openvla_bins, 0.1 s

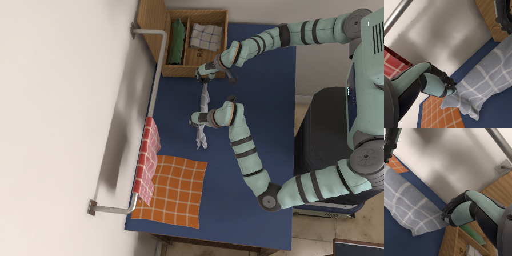R 47 -178 1362, -5 42 90, -99 -13 0, 0, tips 13 36 102, 18 47 104, 3 45 104. L 24 -16 1296, -4 30 95, 99 14 0, 0, tips 14 -31 105, 21 -41 105, 4 -43 106. Base. Camera 1364, -9 -38 -92

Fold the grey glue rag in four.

131 128 128 128 128 128 1 128 128 128 128 128 128 128 128 128 131 128 128 128 128 128 2 128 128 128 128 128 128 128 128 128 128 128 128
